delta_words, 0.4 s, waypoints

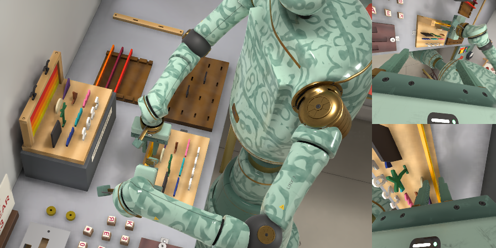R 27 1569 1084, 0 100 -1, -98 0 22, 22. L 22 1324 809, 15 76 63, 19 -64 74, 110. Base. Camera 1628, 7 80 60, 100 -9 0

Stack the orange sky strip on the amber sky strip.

R left 10 up 81 away 95 tipaway 0 L right 0 B500500500
